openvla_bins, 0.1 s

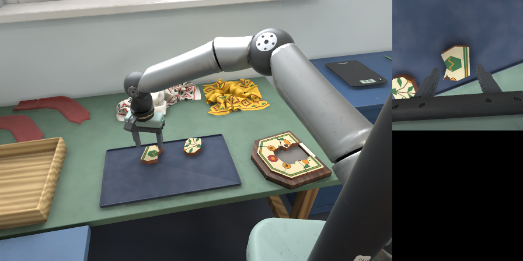R -154 47 883, 3 77 64, -98 -9 15, 64. Base. Camera 650, -3 -77 -63

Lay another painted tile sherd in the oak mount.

128 134 133 128 128 128 149 128 128 128
